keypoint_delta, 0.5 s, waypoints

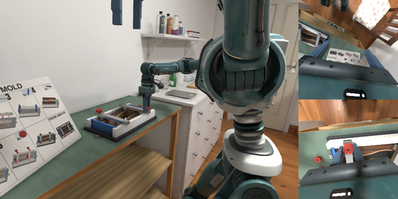R 0 336 978, 0 100 -2, -42 -1 -91, 29. L -55 -46 517, 0 100 0, -30 0 -95, 110. Base. Camera 1262, 1 28 96, 100 -4 0

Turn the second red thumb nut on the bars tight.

R500500500519499456481501544 L500500500 B500500500
